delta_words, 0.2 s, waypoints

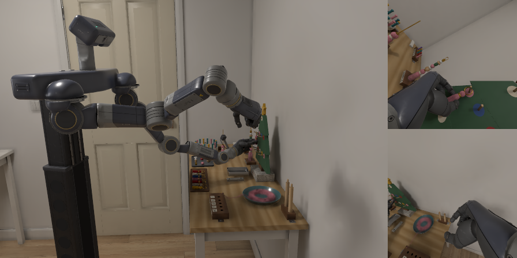R 173 227 983, 0 82 57, 100 -1 2, 14, tips 15 26 124, 15 67 126, 7 43 75, -10 41 66, -22 39 59. L 332 466 1594, 98 -22 -3, -4 0 -100, 4, tips 15 -33 124, 16 -60 125, 6 -45 63, -10 -43 56, -22 -41 51. Base. Camera 664, -1 24 97, 100 2 0

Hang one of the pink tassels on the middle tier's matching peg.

R right 0 open 1t500500500i499500500m500500500r500500500l500500500 L right 1 down 2 away 1 close 4t501492498i501507498m500500500r500500500l500500500 B500500500
